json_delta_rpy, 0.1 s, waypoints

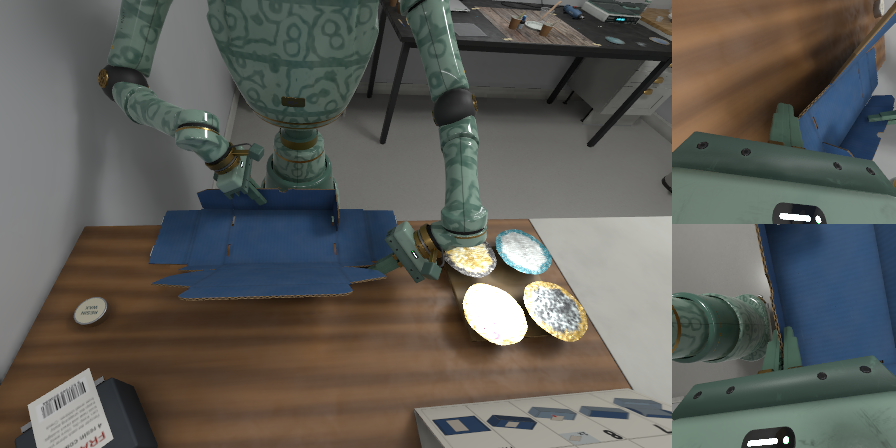R 358 -65 847, -3 46 -89, 100 7 0, 3. L 540 199 832, 11 -68 -72, -57 -64 52, 0. Base. Camera 854 72 1395, -61 7 -79, 0 100 8

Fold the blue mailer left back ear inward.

{"right": {"position": {"x": 0.1, "y": -0.1, "z": -0.6}, "rotation": {"roll": -0.5, "pitch": -0.1, "yaw": 0.2}, "grip": 0.00}, "left": {"position": {"x": -27.3, "y": -6.9, "z": -2.4}, "rotation": {"roll": -1.8, "pitch": -1.4, "yaw": 0.4}}, "base": {"forward": 0.6, "left": 0.0, "turn_left": 0.0}}
